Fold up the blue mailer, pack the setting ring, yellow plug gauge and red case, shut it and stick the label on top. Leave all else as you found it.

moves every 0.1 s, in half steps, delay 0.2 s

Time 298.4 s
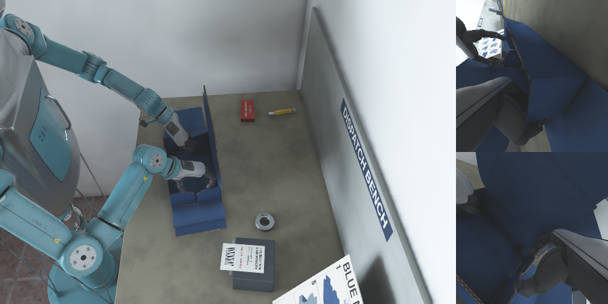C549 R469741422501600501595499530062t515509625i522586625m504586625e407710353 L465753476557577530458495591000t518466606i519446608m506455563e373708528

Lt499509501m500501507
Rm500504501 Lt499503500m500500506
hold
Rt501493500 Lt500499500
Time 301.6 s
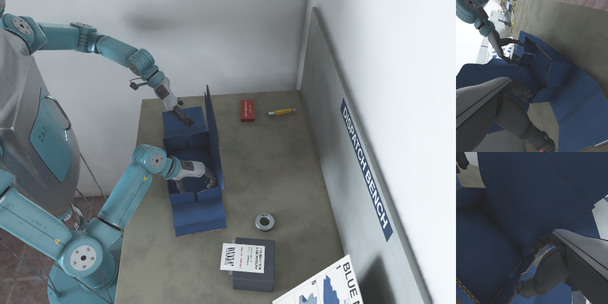C549 R469740422501600501595499530065t514507625i522586625m504587625e407710353 L455733498550584521466496594087t516503625i521401626m504401625e367691548

L492502609481518529500t500495500i500507499m500505500
Rt501495500 L493524595483516523500t500496500i500503500m500504500
L492546570486512517500i500503500
L495540540
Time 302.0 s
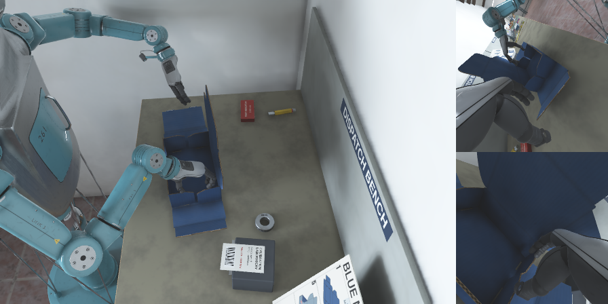C549 R468741422501600501595499530065t515507624i522586625m504587625e407710353 L453734522533594504477504597067t516494625i521412626m504412626e365681554

Rt502495500 L499516512499502504500t500491500i500506500m500503500
Lt500501500i500499500m500501500
L502500498t500493500i500504500m500503500
Rt501495501m500502502 Lt500503500i500499500m500499500
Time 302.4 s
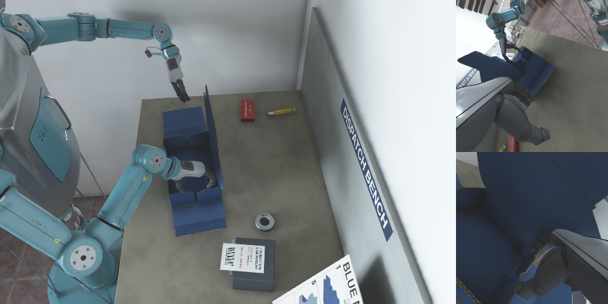C549 R468741422501600501595499530065t515507624i522586625m504587625e407710353 L451740528528596498481508598059t516489625i521415626m504415626e368683552

hold
L502506500
Rm500503501 L502530502502498500500
Rt500494500 L501552504
L501562506500496500500
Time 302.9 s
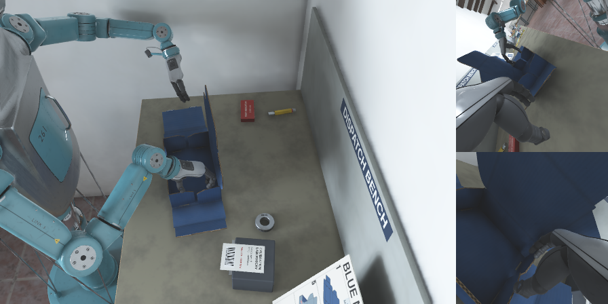C549 R469740422501600501595499530064t516508625i522586625m504586626e407710353 L452740528527596498481507598061t515491625i521415626m504414626e368683552

L502560502
Rt500494499 L501544494
Rm500504500 L504526484
L506510473498500498500
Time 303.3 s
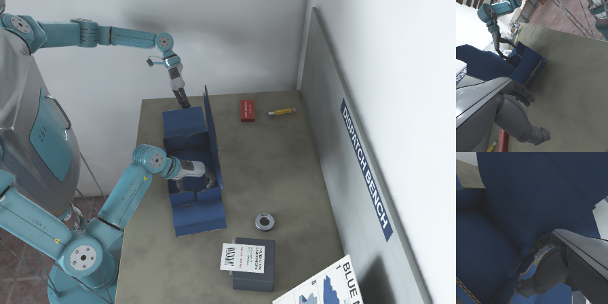C549 R469740422501600501595499530064t516508625i522586625m504586626e407710353 L452752529527596499479507597062t515491625i521415626m504414626e369688549

L509496461493502496500
Rt500494500 L510476455489502493500
L510460457489502493500
L509452459489500493500
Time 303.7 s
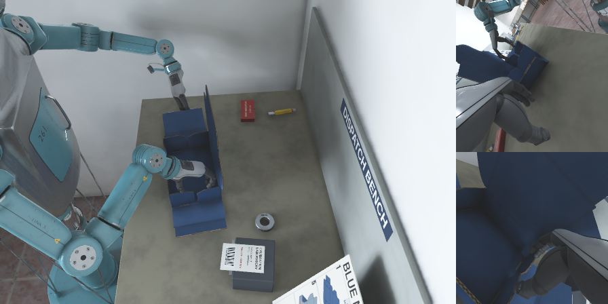C549 R468741422501600501595499530064t515507624i522586625m504587625e407710353 L453755524529596496479510597061t515491625i521415626m504415626e370690547

L509454461487500493500
L508466463482502490500
Rm500502501 L508476465478502487500
L509480467476502486500
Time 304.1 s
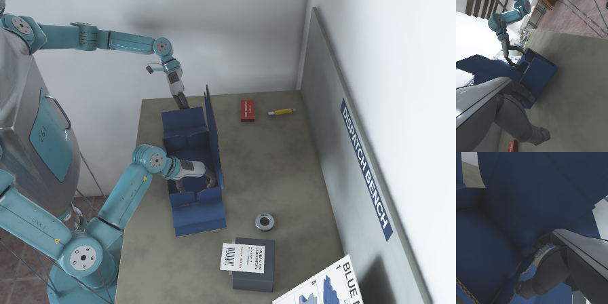C549 R468740422501600501595499530065t515507624i522586625m504588625e407710353 L454745515534593488480520596061t515491625i521415626m504415626e368690548

L509482467477500485500m500499499
L507490467473500484500m500499499
Rt500496500m500501501 L508496465469500483500e493532476
L507498467467500482500e496534470
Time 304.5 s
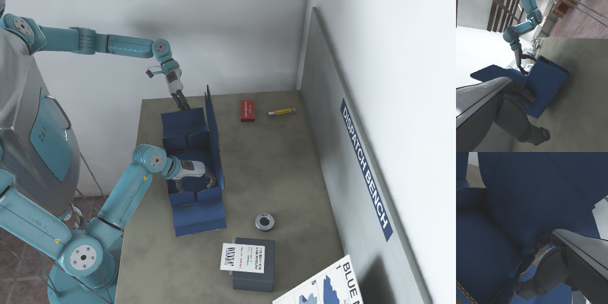C549 R469740422501600501595499530066t515506624i522586625m504588625e407710353 L456740507543586472484537591061t515491625i521415626m504415625e366694546

Rt501497500 L507500467467500482500e500538465
L508502465468500487500m500500501
L510502463470500489500
Rt501497500 L511502461469502491500i501498499
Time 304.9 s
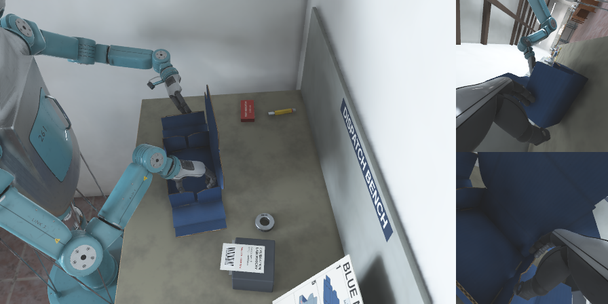C549 R469740422501600501595499530066t515506624i522586625m504587625e407710353 L458738500553571453490559580061t515491625i521416626m504414625e365701540

L512506458469502491500i501497499
L515508444473502492500
L515508434480502496500
L511504443500502502500
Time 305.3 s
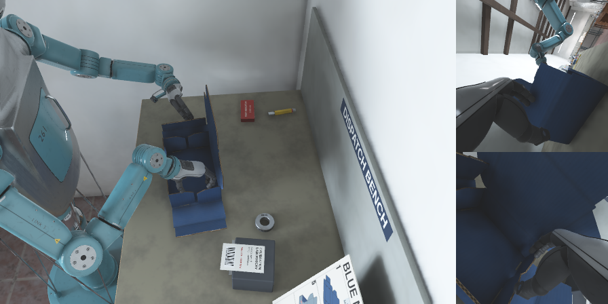C549 R468741422501600501595499530065t515507624i522586625m504587625e407710353 L460738491557554438496577564061t515491625i521415625m504414626e369708530

L505502460519500506500
Rm501502502 L503502470526500510500e489486528
L503502470528500511500i500500501
L505502479526502512500
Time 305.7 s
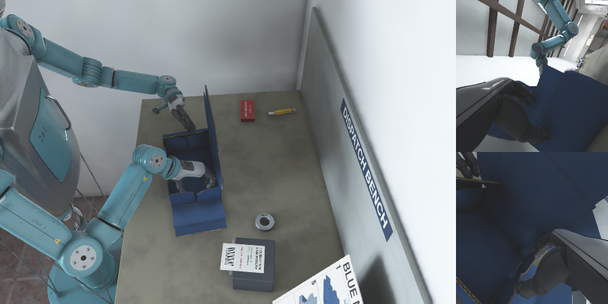C549 R469741422501600501595499530064t515507624i522586625m504586625e407710353 L461739479556553437497578562063t515491625i521413625m504414626e370711525

L505504485525504516500i500501501
L508504490525504518500
Rm500504501 L508504490525504516500i500502500
Rt501496500 L507506489525504516500
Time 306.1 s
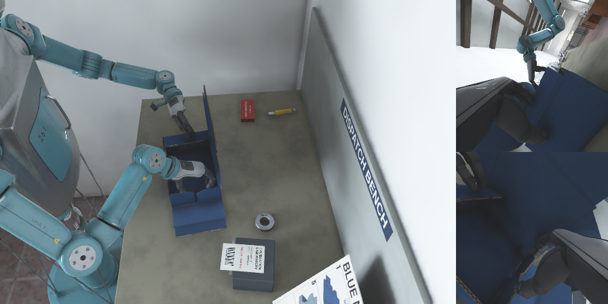C549 R468741422501600501595498530063t515508624i522586625m505585626e407710353 L462740475550569448491564576063t515491625i521413626m504414626e371707531

L507506489525504516500
Rm499504500 L506508491523502515500i500501500
L506508493523500515500
Rm499505500 L508508494523500517500
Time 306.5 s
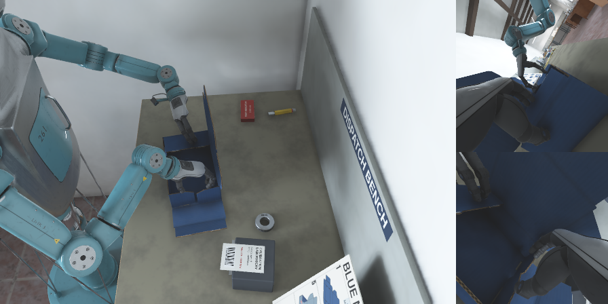C549 R468741422501600501595499530063t515508624i522586625m505586626e407710353 L462741473540583460487548587062t515492625i521415626m504414626e377700534

Rt502495501 L508508494523500515500
Rm500504501 L506510493523500515500
L506510493523500515500e536472494
Rt501494500 L506510493523498515500
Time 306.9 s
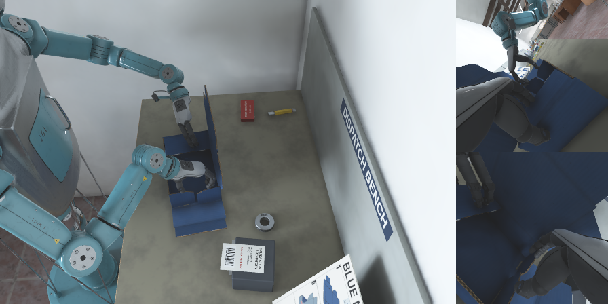C549 R468741422501600501595499530063t515509624i522586625m504587625e407710353 L463743473530592475483531594062t515492625i521415626m504414626e383695535

L506512493525498516500
Rt500493499 L508514494526498514500
L507512495524498514500i500500499
Rt500493499 L505506497515498507500i500499499
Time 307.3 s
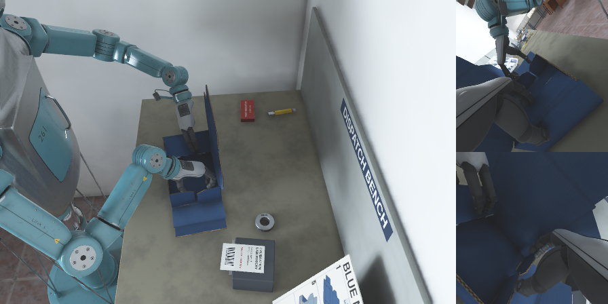C549 R468741422501600501595499530063t516509625i522586625m504587625e407710353 L463745472519598492479512597062t515492625i521415626m504414626e391690533

Rt500493500m501503502
Lt499500500
Rt499493500
Li500500501
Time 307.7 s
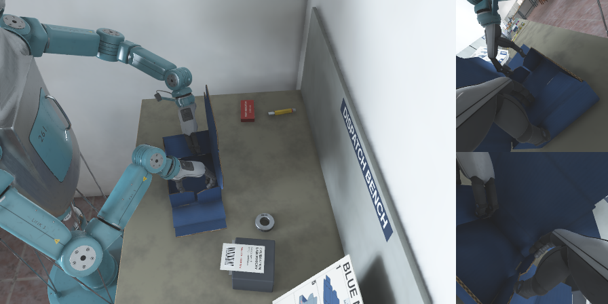C549 R468741422501600501595498530064t516508624i522586625m504587625e407710353 L464747472514599503478500598063t516492625i521414625m504414625e395687530

hold
L500502498t500500499
hold
Rm500503501 L500502498t500497500i500502500m500501500
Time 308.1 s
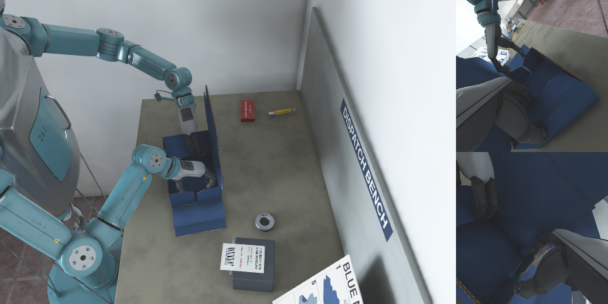C549 R468740422501600501595498530065t515507624i522586625m504587626e407710353 L464746472514599503478500598063t515492625i521414625m504414625e395687530

Rt500494500 Lt500493501i500505500m500503500
Lt500495501i500504500m500502500
Li500503500
Lt501498500i500501500
Rm500504500 L502506502501500494500t501487499i500508499m500504499
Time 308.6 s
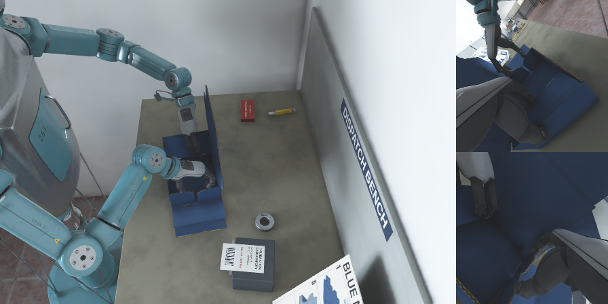C549 R469740422501600501595498530065t515507624i522586625m504586626e407710353 L464746471514599503478500598060t515491625i521416626m504416626e395687530

L501514506503500486500t502473496i500516498m500508498
Rm499504500 L500520508505500479500t503461490i499525495m500512497
Rt501494499 L503522505506500475500t503464491i499520496
Rm500503501 L504524501504500474500t504465489i500521495m500513498
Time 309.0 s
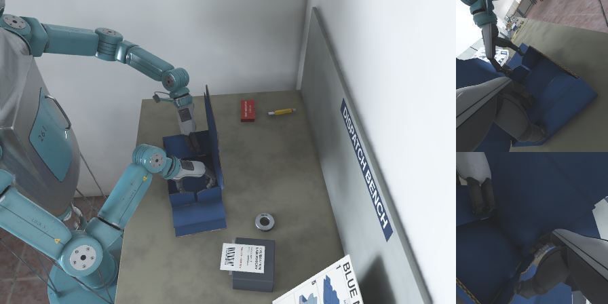C549 R468740422501600501595499530065t514507625i522586625m504587625e407710353 L464748473520598505478500597045t515484624i521425625m504422624e393688532

Rt502498500 L504524499503502476500i500518495m500512499
Rt502500500 L504524501503502476500t505476491i500518494m500511498
Rt502501500 L503530503506500475500t504480493i499517495m500506499
Rt501502500m500500501 L507534506508500475500t503485495i500511497m500503500
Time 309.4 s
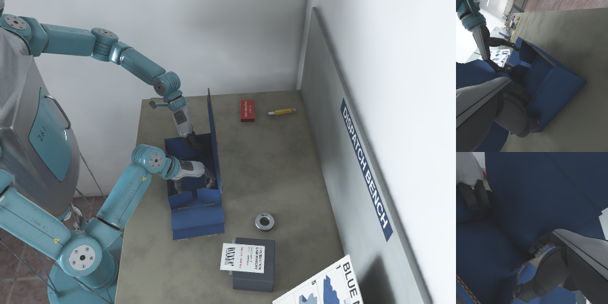C549 R468741422501600501595499530069t515503624i522586625m504588625e407710353 L465750474538592508478501598014t514466621i521436623m504436622e388690535

L508538510507500479500t502490497i500506499m500500501
Rt500502501 L509538514505500487500t502495499i500502500m500498501
Rt500503501m501499502 L507532516t502498500i500500501m500497502
Rm501499502 L505524515t502502501i500501501m500497501
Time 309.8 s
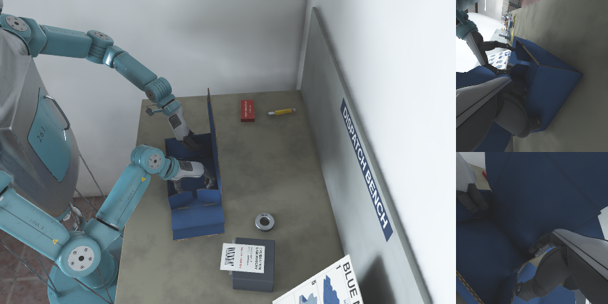C549 R468741421501600501595498530068t516504624i522586625m504589625e407710353 L465751474554584509479503598017t514468622i521435623m504436623e383694536

R496524499t501504501 L503518513504498501500t501504501i500501500
Rt501505500m500500501 L503516513t500505501i500502500m500499500
Rt501506500m500500501 Li500502500
Lt500503501i501500500m500499501
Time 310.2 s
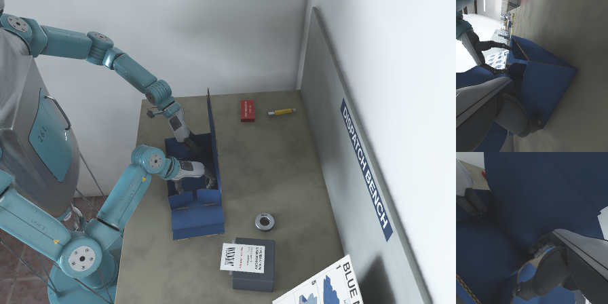C549 R468741421502600501595498530068t515504624i522586625m504587626e407710353 L466753475555583510479503598025t515470623i521430625m504431624e382695536

Rt501506501 Lt500498501i501500500m500499501
Rt501506501
Rt502506501 Li500501500
Rt502506500 Lt500496500i500501500
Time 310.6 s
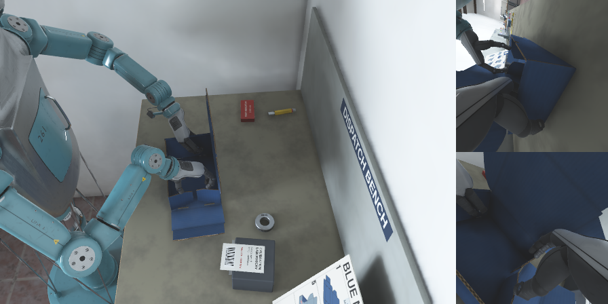C549 R468741421502600501595498530066t515505624i522586625m504586625e407710353 L466754475555583510478502598030t515472624i521427626m504428625e382695536

Rt502506500
Rt502507500 Lt500497500
Lt500497500
Lt500497500
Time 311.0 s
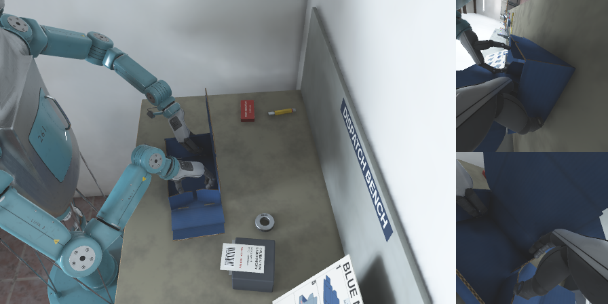C549 R468741421501600501595498530065t515506624i522586625m504586625e407710353 L466754476555583510478502598026t515468624i521426626m504428626e382695536

Lt500497500
Lt500497500
Lt500497500
Rt503508500 Lt500501500
Lt501487495i499512498m501507498
Lt503473487i499521494m501511496
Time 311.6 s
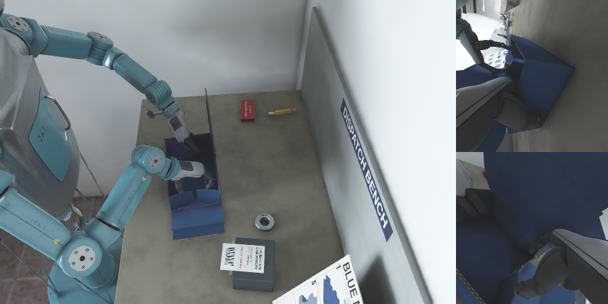C549 R468741421501600501595499530065t515506624i522586625m504586625e407710353 L466754476555583511478502598023t515464625i521426626m504427626e382695536

Lt504466482i499526492m501514495
Rt501502500
Rt501500500m501502500 L503506507500500502500
Rt500498501m501503501 L502506509498502502500t504469483
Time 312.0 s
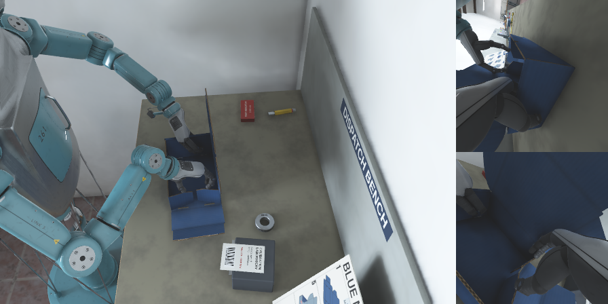C549 R468741421502600501595498530058t516513624i522586625m504585625e407710353 L466754476555583510478502598018t515462623i521428625m504429625e382695536

Rt500497501 L502504511498504500500
Rt500496501 L499504512496504499500
Rt500495500m500503501 L499502512496502499500
Rt500494500 L500500510496502499500t503474486
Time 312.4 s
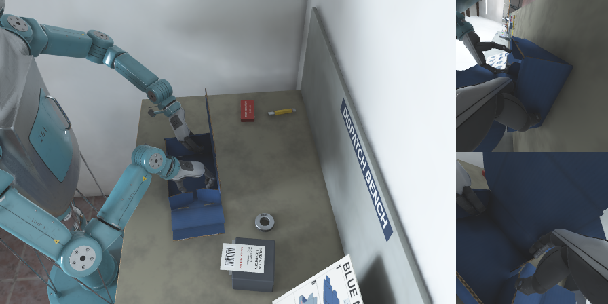C549 R468741422501600501595498530059t516513625i522586625m505586625e407710353 L466754477556583507481504598012t516459622i521431625m504431624e382694537

Rt500494500 L501498506494504499500t503477488m500510497
Rt500493500m499504501 L503498507496504499500e502486509
Rt500492500m499505501 L503498507496502499500t503477488i499518494m500511497e503488507
Rt499491500
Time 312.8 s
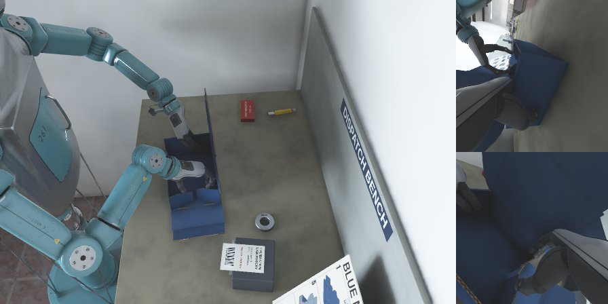C549 R468741422501600501595498530059t516512625i522586625m505585625e407710353 L465755478556583502483509598003t516453620i521436624m504434624e381692539

Rt499490499
Rm500506501
Rt500489499
Rt500491500
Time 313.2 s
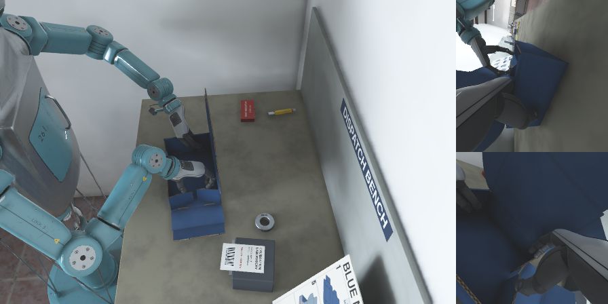C549 R468741422501600501595498530060t515510624i522586625m504585625e407710353 L465754478556583501484510598003t516453621i520435624m504434624e382691540

Rm500506502
R495516497t501495500 L505502505505498497500t501489495i500510497m500506498
R495506497t502497500 L505502503508494490500t500501500i500501500m500501500
R497500497t502498500m500506501 L506504501511492486500i500499500m500499500
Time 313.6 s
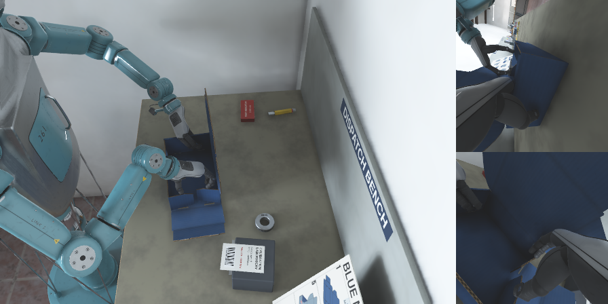C549 R468741422501600501595498530068t514504624i522586625m504586625e407710353 L465754478557582501484510598003t516453621i520435624m504434624e382691540

R498498500t502501500 L504504499513492487500t500501500i500498500m500498500
R498500500500500502500t501503500 L504508499511492486500t500501500i500498500m500498500
Rt500505500m500499500 L504512499507494485500t500502500i500498500m500498500
Rm500497500 L502518498505498489500t500514501i500493500m500494500
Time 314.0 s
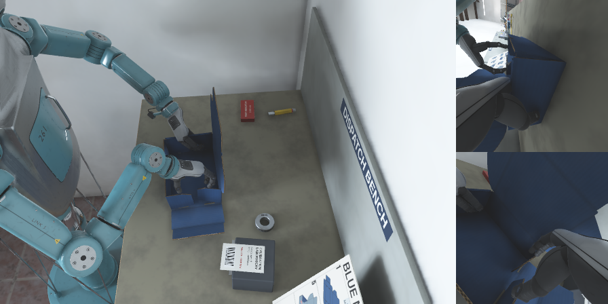C549 R468740421500600500595499530073t516502624i522586625m504592626e407710353 L466755478564576511480503598009t515456622i520433625m504432625e379695538

Rt499503500m500496500 L500524498t500521502m500495500
Rm500495500 L500532500t500517502i501496500m500498500
Rm500496500 L500536502t500508501i501501500m500501500
Rm500496500 L499534504t500502501i501503501m500503501
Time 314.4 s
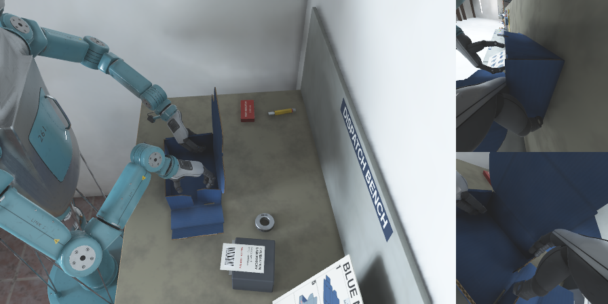C549 R467740421500600500595500530067t515506624i522586625m504590626e407709353 L467755478567573513478503598030t515471623i520426625m504426625e376699536

Li500504501m500503501
Lm500502500
Rm500500499
hold
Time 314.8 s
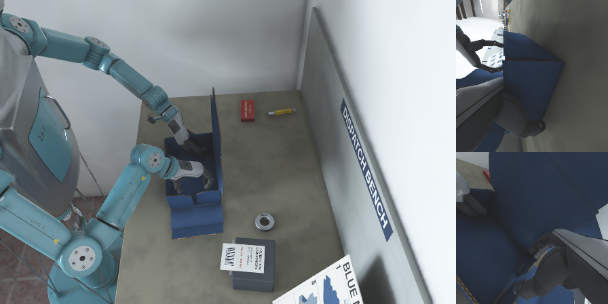C549 R467740421500600500595500530065t515506624i522586625m504586626e407710353 L467756477566574513478503598031t515476624i521429626m504429626e378699535

Lt500501500
Rm500501500
Rt500502500i499499500m500499500
R498482500
R493452494m500499500
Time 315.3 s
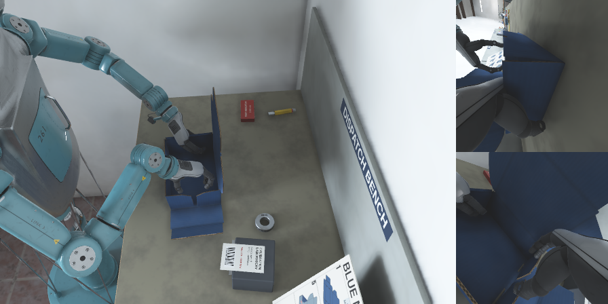C549 R467740421500600500595500530065t515506624i522586625m504586625e407710353 L467757477566574513478503598031t515476624i521430626m504430625e378699535

R494436482498494498500
R502438466498484498500 L499526506
R510458457499472496500
R514484454497466493500
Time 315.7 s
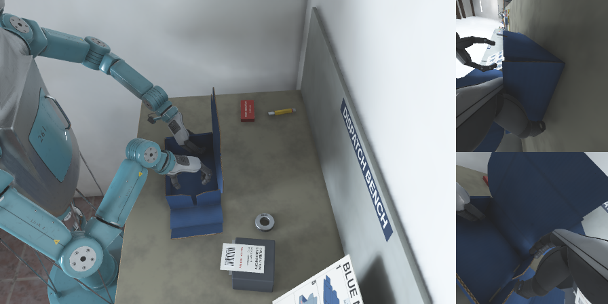C549 R466732419501600500595499532063t515508624i521586625m504585625e409708351 L467757477566574513478503598031t515477624i521430626m504430625e378699535

R516502456497464493500 L499524506
R516508456497464493500
R516508456497464493500
R516508456497464493500 L499522506
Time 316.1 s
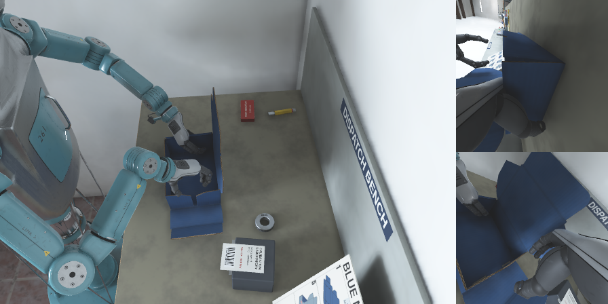C549 R468726410505600499585496553062t515508624i521586625m504585625e408703339 L467757477566574513478502598031t515477624i521430626m504430625e378699535

R516510456497462493500
R516510456497462493500
R516508456499464494500 L499520504
R516508456499464494500
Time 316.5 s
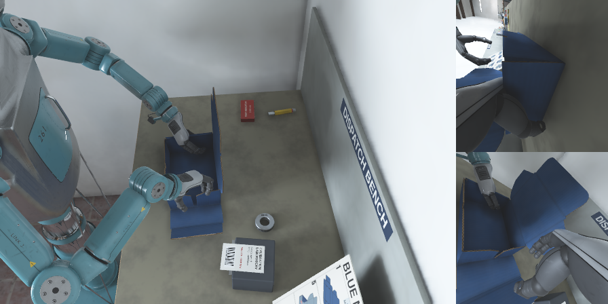C549 R471728400511599499567493574062t515508624i521586625m504585625e406697328 L467757477566574513478502598031t515477624i521430626m504430625e378699535

R518508457498464491500
R518508457498462491500 L499520504
R516508456497462493500 L499518504
R516508456497464493500
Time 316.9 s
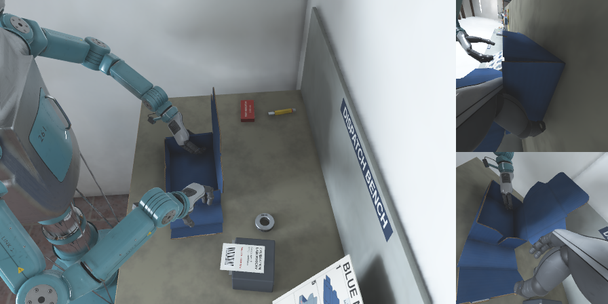C549 R474729391516599502545491589062t515508624i521586625m504585625e404692321 L468757477566574513478502598031t515477624i521430626m504430625e378699535

R516510456497464493500 L500518502
R516510456498462491500
R516512456498462491500
R516514454495462493500 L500516502
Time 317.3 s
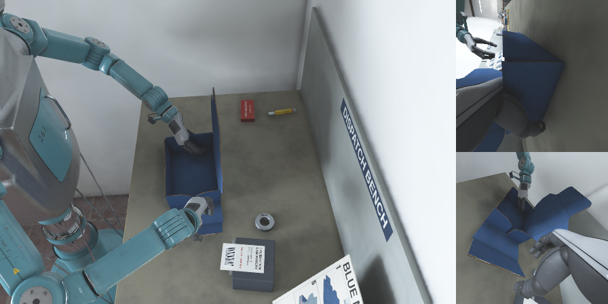C549 R477731382520598506519491598062t515508624i521586625m504585625e405689319 L468756477566574513478502598031t515477624i521430626m504430625e377699535

R514530458495466493500
R512554464497474493500
R508552475499484496500
R505526489
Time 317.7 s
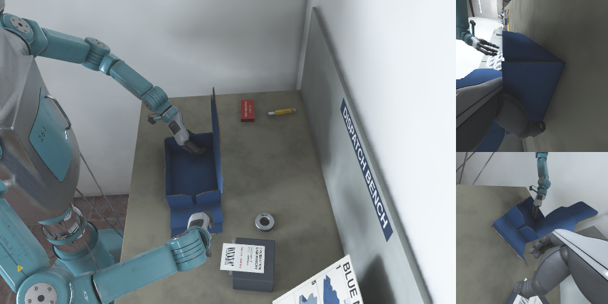C549 R481734372524597510492492599062t515508624i521586625m504585625e408688322 L468756476567573513478502598031t515477624i521430626m504430625e377699535

R502506498498498500500
hold
hold
R492526492500504500500
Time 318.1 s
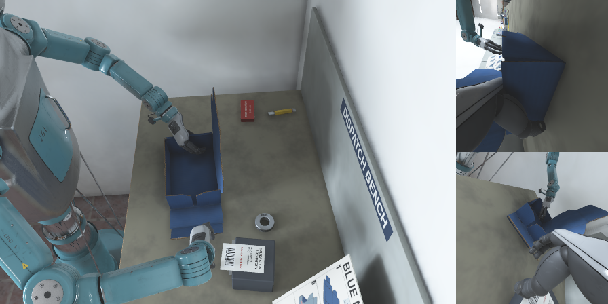C549 R481741369525596511484492598062t515508624i521586625m504585625e409690324 L468756476567573513478502598031t515477624i521430626m504430625e377700535

R474566478500512500500
R472576479500512502500
R484554498500506500500e486514499
R495524521502502498500
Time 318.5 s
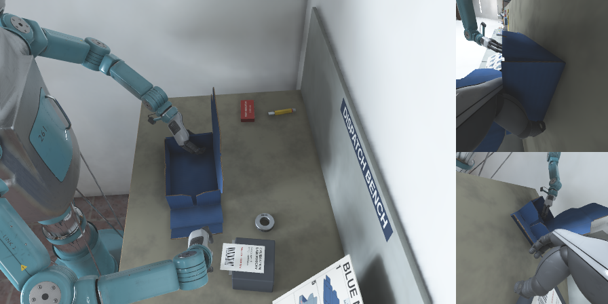C549 R479747367525596510488493599062t515508624i521586625m504585625e406692323 L468756476567573513478502598031t515477624i521430626m504430625e377700535

R498504536506500499500
R496480546511498498500m500501500
R494460552513498497500
R494448554513498497500
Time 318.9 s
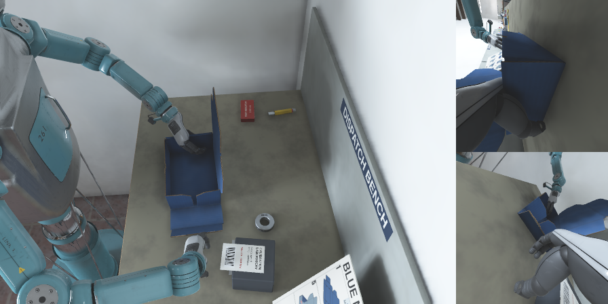C549 R476754370526596512491490599062t515508624i521586625m504585625e404694323 L468756476567573513478502598031t515477624i521430626m504430625e377699535

R492446554513498497500
R496458544517500496500
R497476530522500495500
R499490524526498496500
